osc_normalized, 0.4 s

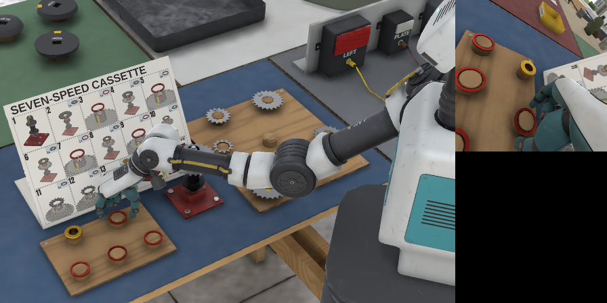R 653 -145 31, 2 1 -100, 90 43 3, 34, tips 15 13 125, 15 80 126, 6 44 73, -9 40 64, -22 39 58. Base. Camera 120 1005 1296, 18 -74 -65, -97 -26 3

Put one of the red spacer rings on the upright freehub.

[0.001, 0.000, 0.091, 0.000, 0.000, 0.000, 0.31, -0.001, 0.006, 0.000, 0.000, 0.000, 0.000, 0.000, 0.000, 0.000, 0.000, 0.000, 0.000, 0.000, 0.000, 0.000, 0.000, 0.000, 0.000]
